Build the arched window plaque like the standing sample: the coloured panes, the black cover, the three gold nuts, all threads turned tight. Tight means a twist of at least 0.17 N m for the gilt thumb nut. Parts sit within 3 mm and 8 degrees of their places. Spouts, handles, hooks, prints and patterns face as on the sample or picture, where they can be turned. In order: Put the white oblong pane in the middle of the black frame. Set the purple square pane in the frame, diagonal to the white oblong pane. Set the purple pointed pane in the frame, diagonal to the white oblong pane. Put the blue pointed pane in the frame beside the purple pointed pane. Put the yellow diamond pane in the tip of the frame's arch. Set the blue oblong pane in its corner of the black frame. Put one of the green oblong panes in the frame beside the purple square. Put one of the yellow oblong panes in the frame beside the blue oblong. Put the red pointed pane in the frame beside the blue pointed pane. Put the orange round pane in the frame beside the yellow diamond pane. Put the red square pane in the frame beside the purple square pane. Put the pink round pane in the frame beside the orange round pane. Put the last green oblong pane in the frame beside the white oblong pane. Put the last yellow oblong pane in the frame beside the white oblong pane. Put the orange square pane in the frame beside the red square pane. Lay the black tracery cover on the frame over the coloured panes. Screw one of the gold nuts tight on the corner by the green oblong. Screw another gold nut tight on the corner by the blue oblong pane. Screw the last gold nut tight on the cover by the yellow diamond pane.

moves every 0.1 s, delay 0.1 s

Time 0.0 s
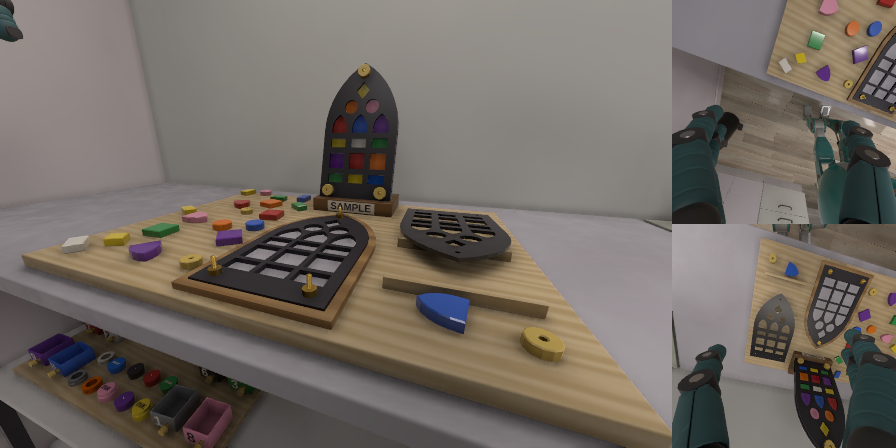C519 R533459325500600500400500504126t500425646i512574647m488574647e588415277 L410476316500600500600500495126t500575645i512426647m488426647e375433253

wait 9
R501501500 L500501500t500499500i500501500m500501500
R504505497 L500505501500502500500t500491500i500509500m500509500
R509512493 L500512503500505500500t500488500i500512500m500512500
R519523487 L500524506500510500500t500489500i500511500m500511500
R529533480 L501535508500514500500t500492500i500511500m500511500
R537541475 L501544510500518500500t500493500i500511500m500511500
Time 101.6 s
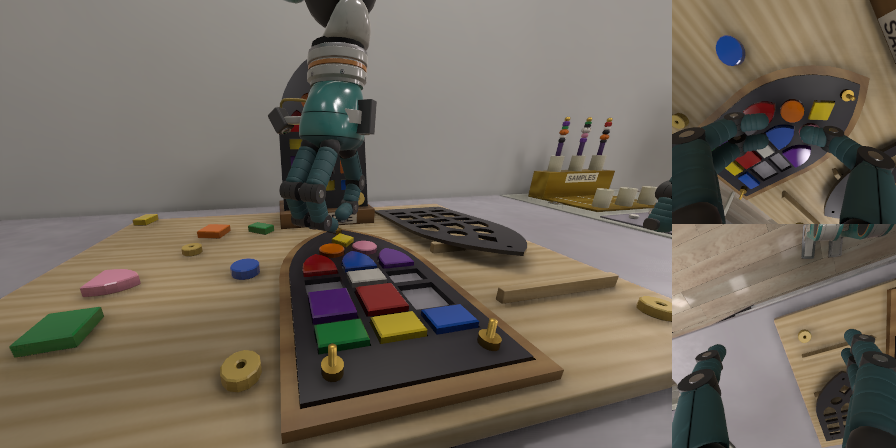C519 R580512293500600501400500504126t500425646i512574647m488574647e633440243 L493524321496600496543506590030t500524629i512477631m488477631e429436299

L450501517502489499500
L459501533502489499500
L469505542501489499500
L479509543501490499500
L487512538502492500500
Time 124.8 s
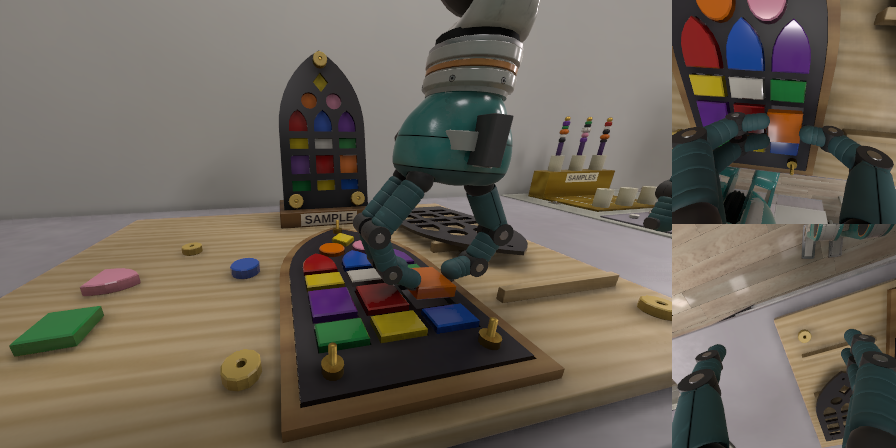C519 R580512293500600500400500504126t500425646i512574647m488574647e633439243 L520530302491600497597510522028t500524630i512478631m488478631e458441301

L500501500
hold
hold
L501500501501500501500
L501501501502500501500
L501503500
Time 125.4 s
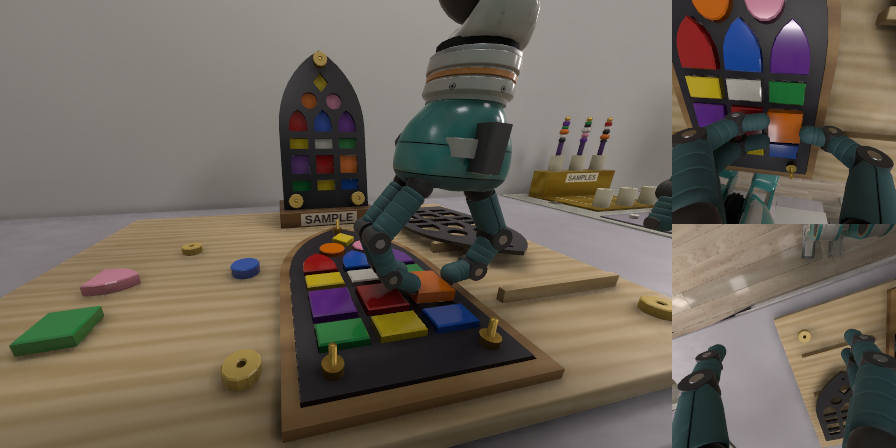C519 R580512293500600500400500504126t500425646i512574647m488574647e633439243 L521530302490599499597510522028t500524630i512478631m488478631e459441301

L501504499
L500503500
hold
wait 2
Rt500498499i500502499m500502499
Rt500491495i500509496m500509496
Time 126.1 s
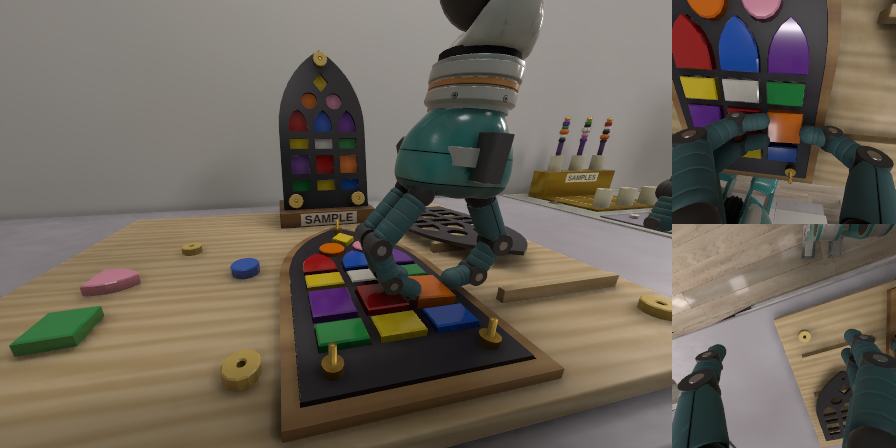C519 R580512293500600500400500504126t500425645i512574647m488574647e633439243 L521531302490599499597510522028t500524630i512478631m488478631e460441301

Rt500482488i500519489m500519489
Rt500477483i500524484m500524484
Rt500481484i500521485m500521485
Rt500489490
hold
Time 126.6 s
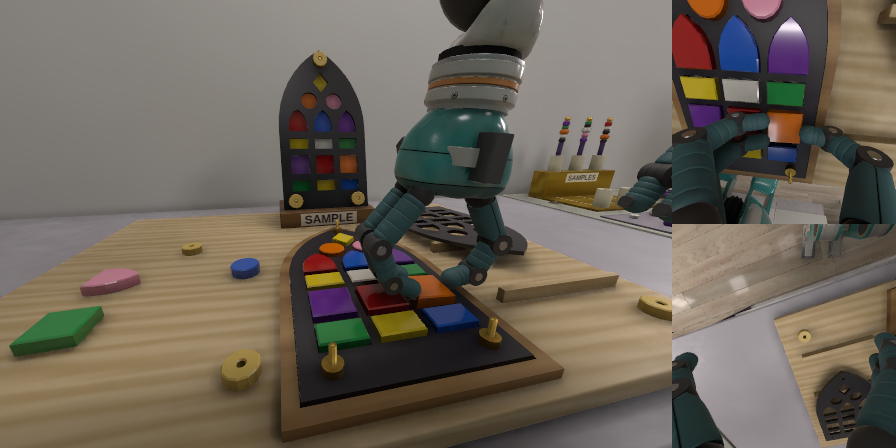C519 R580512293500600500400500504126t500399626i512601629m488601629e633439243 L521531302490599499597510522028t500524630i512478631m488478631e459441301

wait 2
Rt500505505i500494504m500494504 L500501500t500496498i500504498m500504498
R500501500 Lt500500499i500501500m500501500
Ri500494504m500494504 Lt500502500i500498500m500498500
R500502500i500498501m500498501 L500498500t500503500i500497500m500497500
Rt500508505i500494504m500494504 L500493500t500505500i500494500m500494500
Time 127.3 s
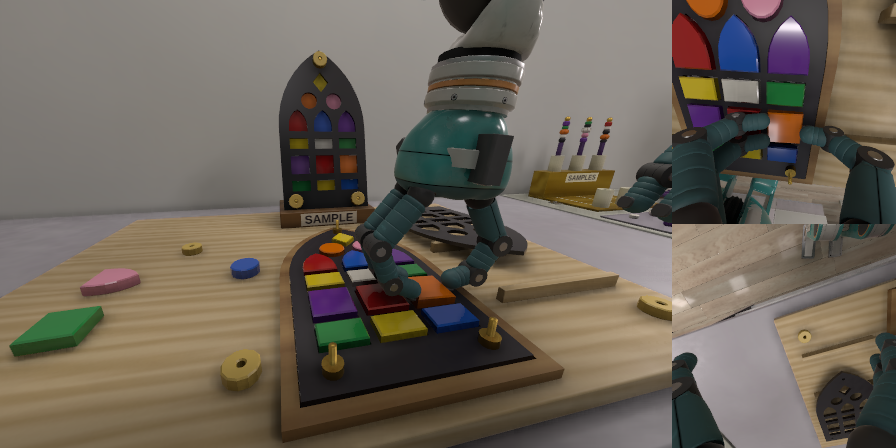C519 R580512293500600501400500504126t500403630i512596633m488596633e633439243 L521532302490599499597510522030t500525629i512478631m488478631e459441301

R500501501t500504503i500499501m500499501 L499486500t500506500i500493500m500493500
R497500505500499500500t500508505i500495503m500495503 L496475500
R493501513500498500500t500499500i500500499m500500499 L491466500
R486504527499497500500t500497498i500501499m500501499 L477464500
R479508541498495500500 L463468500500500499500m500499499
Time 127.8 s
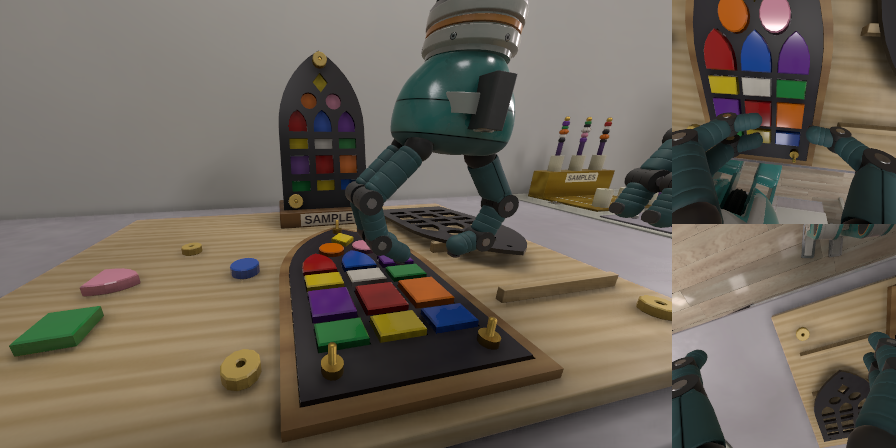C519 R576513300500600500400500501126t500408634i512592635m488592635e630438250 L516517302490600499597510522044t500531629i512470631m488470631e452433299

R473511552498494500500 L450479500e447481493
R470512558499493500500 L443489500500500498500e442488491
R469512559499492500500 L440496500e439493488
R469512559499492499500 L439499500499500499500
R469511559499493499500 L440501499499500499500
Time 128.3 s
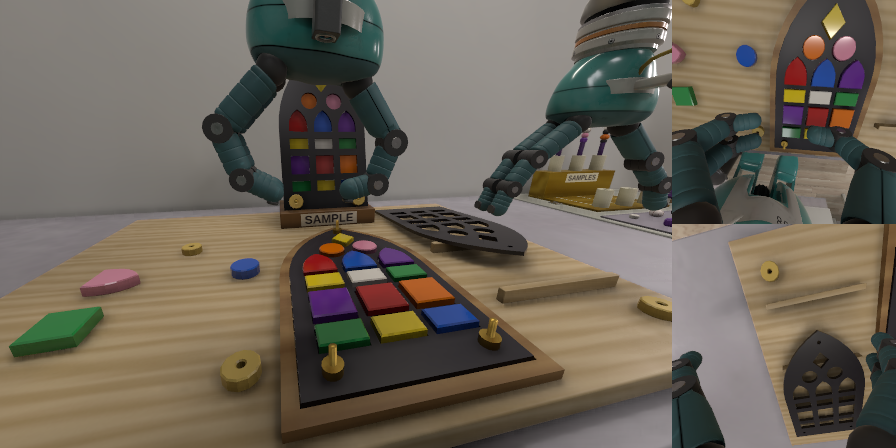C519 R562519326500600496401500489126t500406632i512594634m488594634e609440279 L489511301493600500597507522044t500531629i512470631m488470630e420428293

R469510559499493500500 L440500500500500498500
R473511552499493500500 L440500500e441507469
R478512543500494500500 L440500500500500499500e445507463
R486510528 L440499500500500499500e448510458
R493507515501498499500 L440500500500500499500e452513455
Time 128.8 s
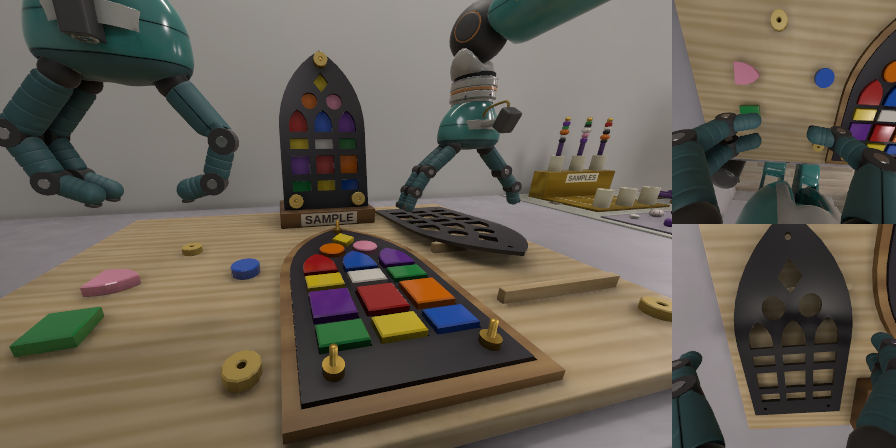C519 R547526353501600493403500478126t500406632i512594634m488594634e585451296 L457511300497600499598503522044t500531629i512470631m488470630e389432274

R498503506 L444500499500500499500
L451500499
L464500499500500500500
L479500500
L490500501
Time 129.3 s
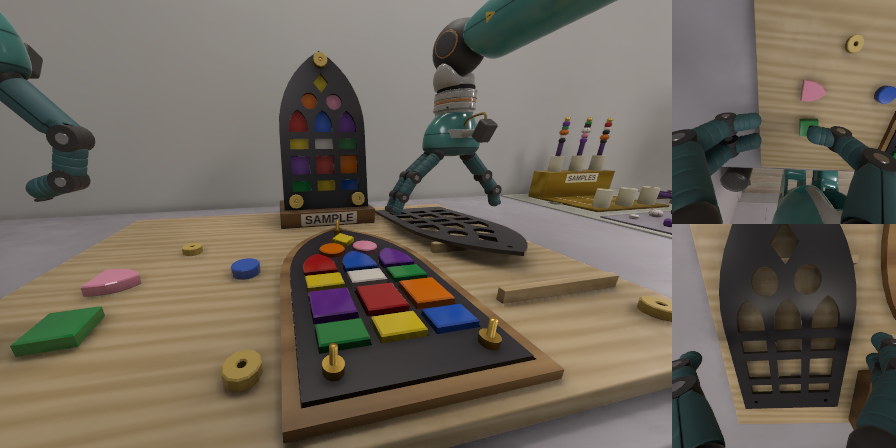C519 R546527355502600494403501477126t500406632i512594634m488594634e583452297 L431512300500600499598500521044t500531629i512470631m488470630e373439255

L497500501500499500500
hold
hold
R500504500499500501500t500504504i500495503m500495503
R500508499
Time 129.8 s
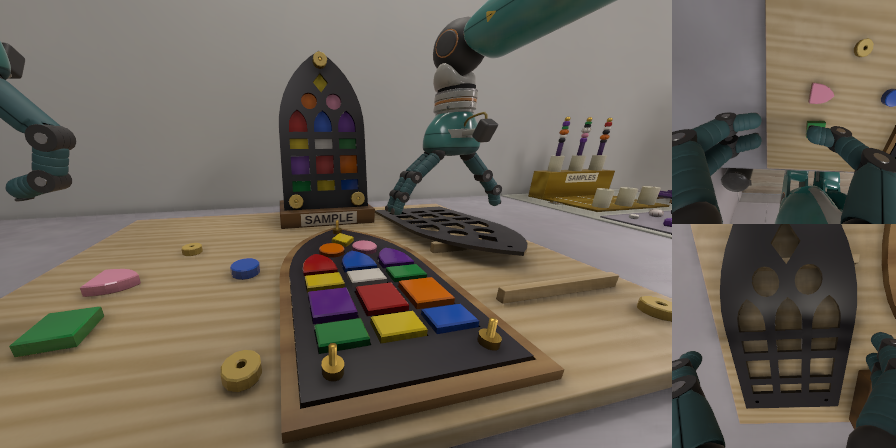C519 R546527355502600494403500477126t500406632i512594634m488594634e583453297 L430512300500600499597500522044t500531629i512470631m488470630e373439254

R499512499t500505504
R500512499i500499501m500499501
R500510500t500506503i500497502m500497502
R500506501t500501501
Rt500504502
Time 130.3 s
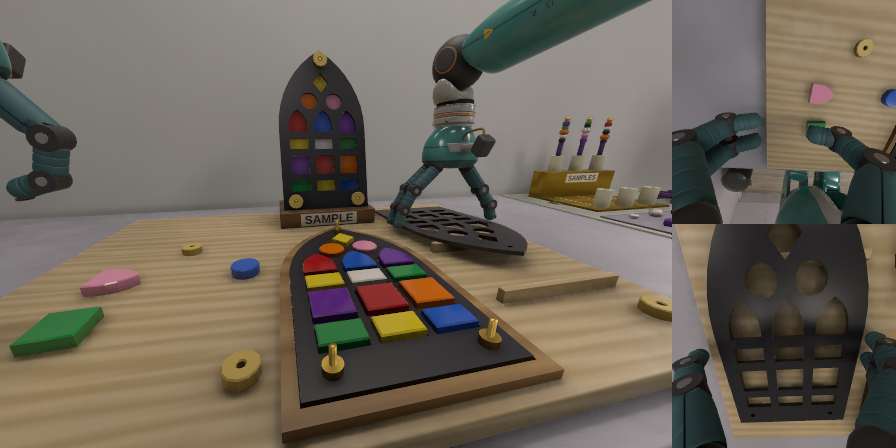C519 R545533355501600493403499477126t500413638i512588638m488588638e582456297 L430512300500600499597500522044t500531629i512470631m488470630e373439255

R500501500t500499500i500499501m500499501
hold
Rt500498499
Rt500505503i500496503m500496503
Rt500507504i500494504m500494504
Rt500506504i500494504m500494504
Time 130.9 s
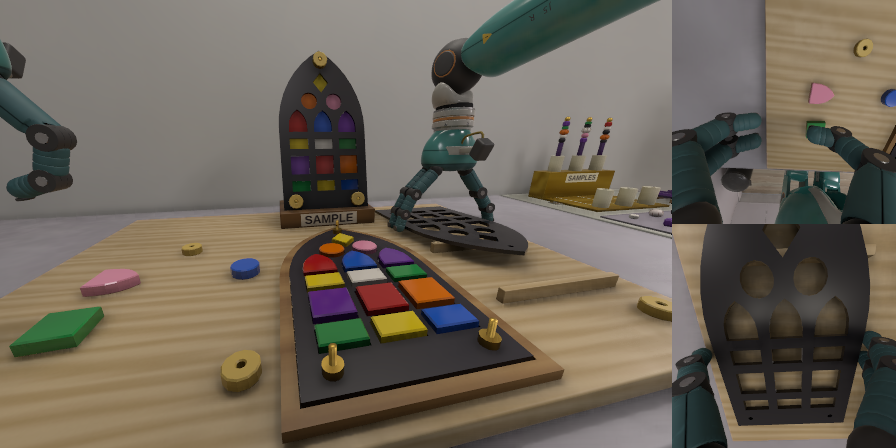C519 R545533355501600493403499477126t500417640i512585641m488585641e582456297 L430512300500600499597500522044t500531629i512470631m488470630e373439255

Rt500504503i500497502m500499501
Rt500502501i500497501m500497501
Rt500507503i500494503m500493503
Rt500512504i500490504m500489504
Rt500513505i500490504m500490504
R500500500i500489504m500490504
R500495500m500490505
R500488500
R500479499i500491504
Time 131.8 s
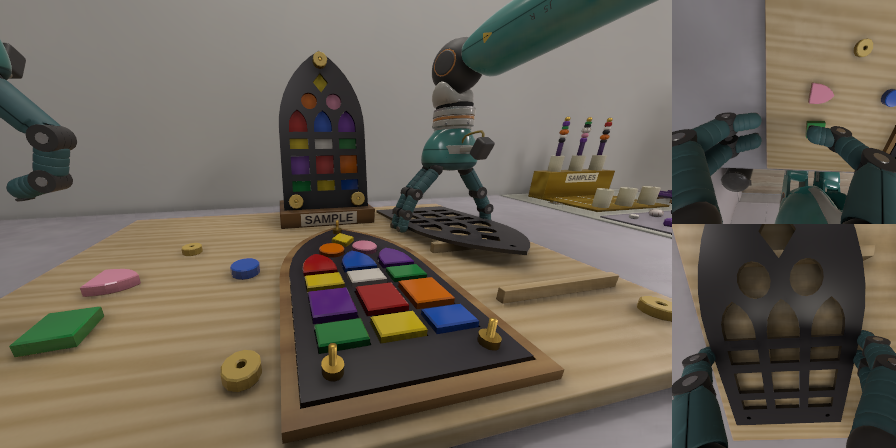C519 R545531355501600493403500477126t500418641i512582641m488582642e583455297 L430512300500600499597500522044t500531629i512470631m488470630e373439254

R500474498
R500478495
R501486490
R502494485e512488493
R502498482
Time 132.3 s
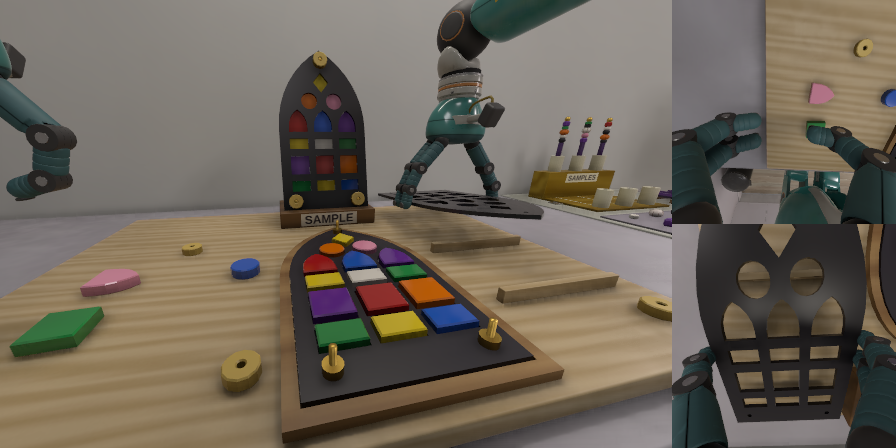C519 R546522352501600493403500477126t500418641i512582641m488582642e587448294 L430512300500600499597500522044t500531629i512470631m488470630e373439254

R501499480
R501500480501500500500
R500500480
R499499479
R497499480
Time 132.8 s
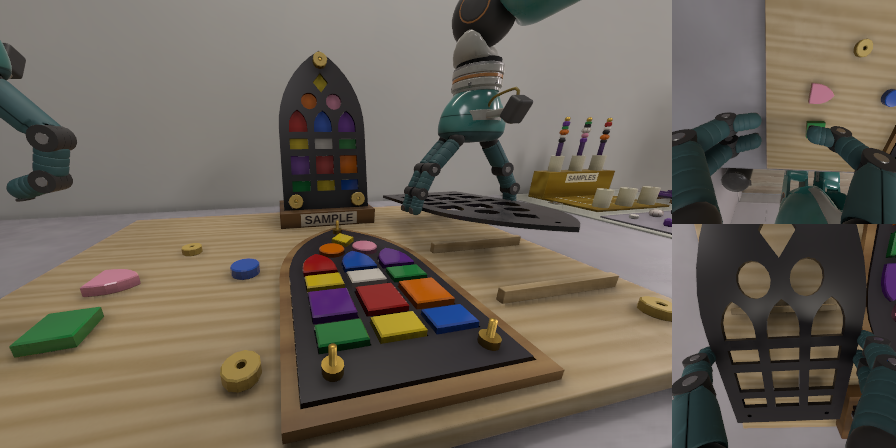C519 R546522341501600494403500477126t500418641i512582641m488582642e595444290 L430512300500600499597500522044t500531629i512470631m488470630e373439254

R497500480500500501500
R496500480
R495499481500497500500
R493499481501488500500
R491500481501479500500t500513506i500490505m500491504
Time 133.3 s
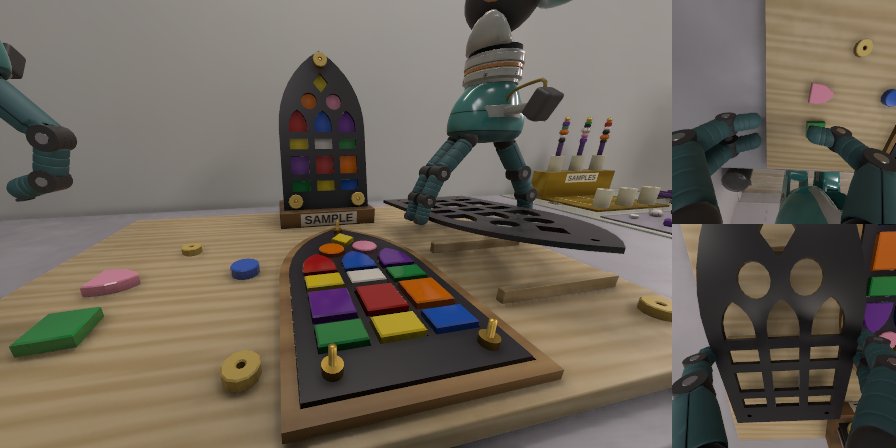C519 R544522329501600496405500469126t500418641i512582641m488582642e599441286 L430512300500600499597500522044t500531629i512470631m488470630e373439254

R490500482500469500500
R489499483500462501500e499499500
R488499484500458501500e498497500
R486499485500456501500
R484500487500456501500
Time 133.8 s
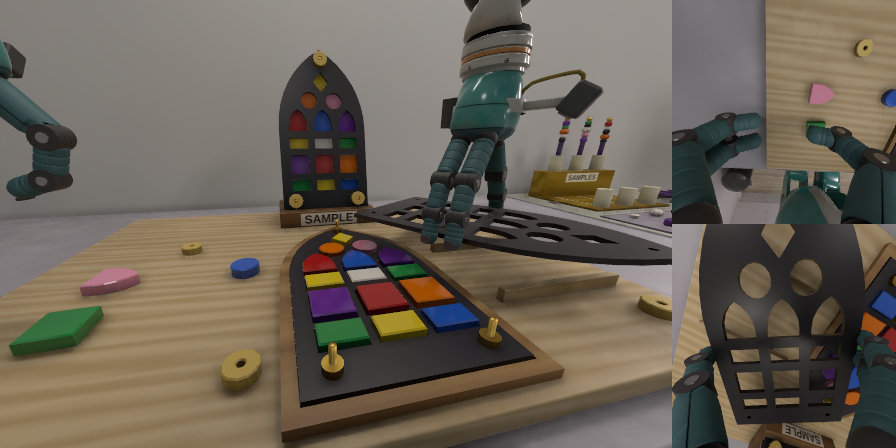C519 R538521320502600498448500415126t500418642i512583642m488583642e599440286 L430511300500600499597500522044t500531629i512470631m488470630e373439255

R484501488500456500500
R483500489500456500500
R483499490499456501500e492501505
R482499491499456501500e491501505
R481499492500456501500e489503506
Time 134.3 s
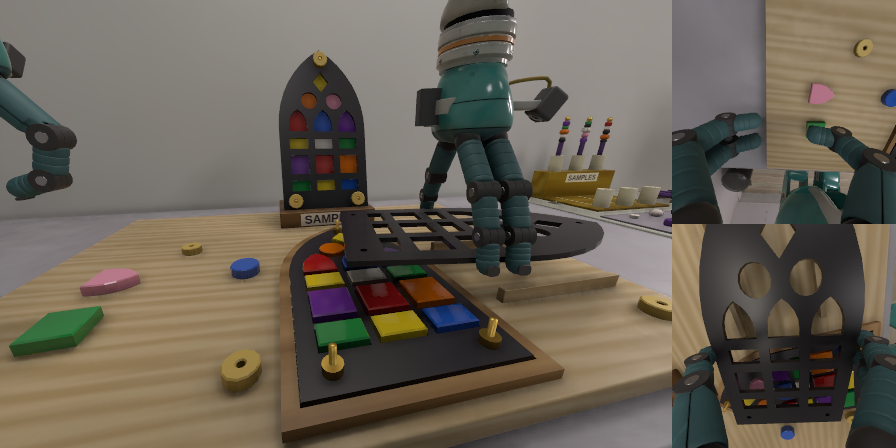C519 R530522315502600500520499402126t500418642i512583642m488583642e595442289 L430512300500600499597500522044t500531629i512470631m488470630e373439255

R481500493500456501500e488505507
R481499495499456501500e487504507
R481500496499456501500e487504507
R480500496499456501500
R480500497500456501500
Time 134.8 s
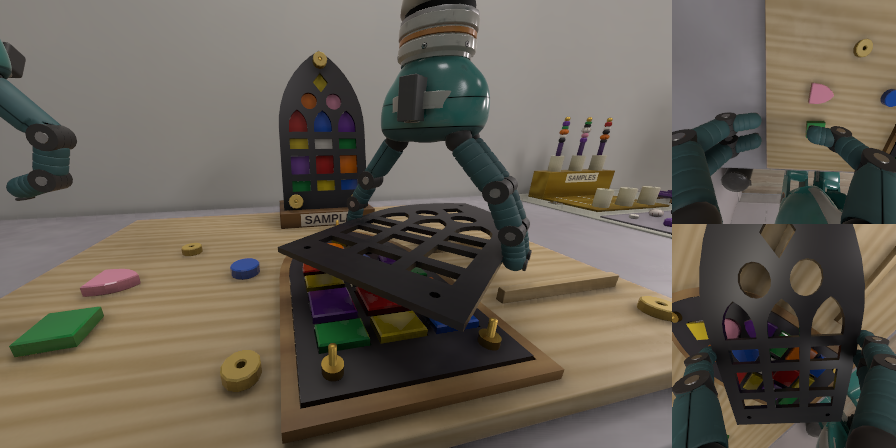C519 R519521311501600500586500449126t500418642i512583642m488583642e588444293 L430511300500600499597501522044t500531629i512470631m488470630e373439255

R480499498500457501500
R483500498499462500500
R485501499499468500500
R490505500500479500500e491502503
R495508500500489500500
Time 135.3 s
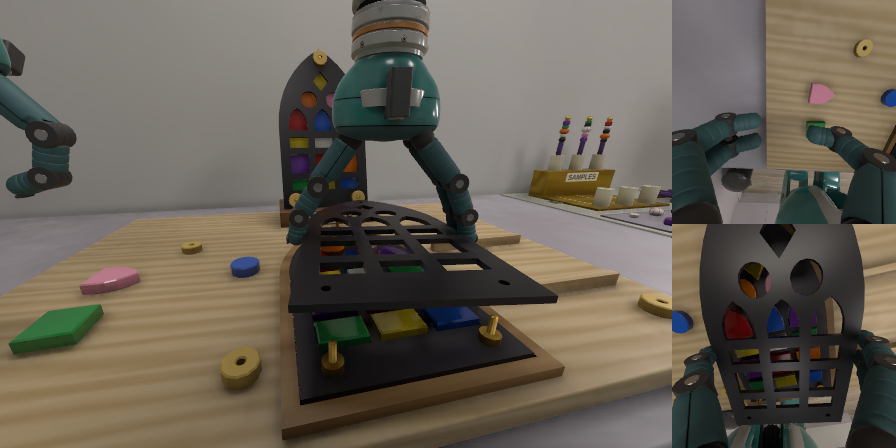C519 R510523310500600500598500518126t500418642i512583642m488583642e582448296 L430512300500600499597500522044t500531629i512470631m488470630e373439254

R498507500
R500507499500499500500
hold
R501501500
hold
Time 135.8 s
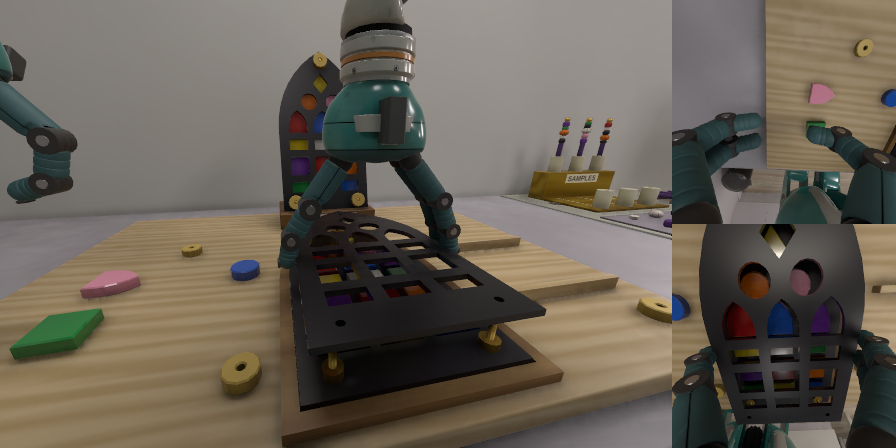C519 R509526310500600500597500522126t500418642i512583642m488583642e581450296 L430512300500600499597500522044t500531629i512470631m488470630e373439255

hold
R498500498
R497500496501500501500
R497501496
R498501497
